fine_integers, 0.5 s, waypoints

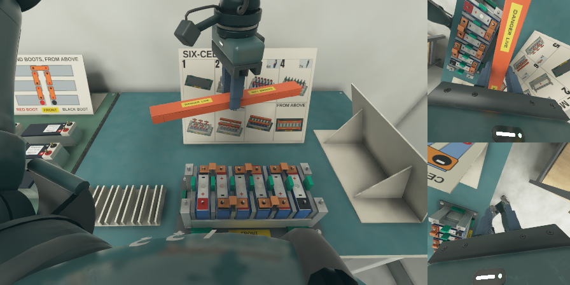R 350 -299 183, 0 0 -100, -50 -87 0, 29. L 417 134 271, 0 0 -100, 74 67 0, 30. Base. Head 24 47. Camera 102 32 492, 62 28 -73, 41 -91 0
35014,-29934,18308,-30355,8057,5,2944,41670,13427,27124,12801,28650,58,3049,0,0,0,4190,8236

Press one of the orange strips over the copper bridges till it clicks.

35044,-29931,18284,-30349,8058,3,2944,39192,7819,16904,16118,26883,17,12,4,-10,-1,4183,8236
